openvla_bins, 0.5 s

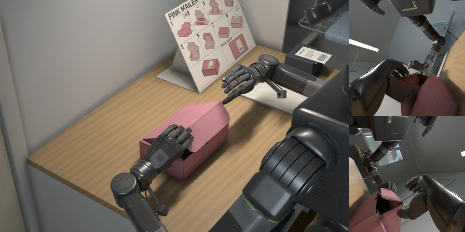R 161 -57 1572, -78 59 -21, 6 -26 -96, 66, tips 15 6 124, 21 87 125, 4 87 125, -13 88 122, -28 88 109. L 18 76 1461, 32 -28 90, -63 65 43, 48, tips 15 -17 124, 21 -77 125, 4 -82 126, -12 -74 122, -28 -75 109. Base. Camera 1044, 0 -81 -59

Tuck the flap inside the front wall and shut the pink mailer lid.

132 123 119 128 198 109 181 128 128 128 128 128 128 128 128 128 128 128 128 128 130 127 128 128 128 128 128 128 125 128 128 128 128 128 128 128 128 128 128 128 128 128 128 128 128 128 128
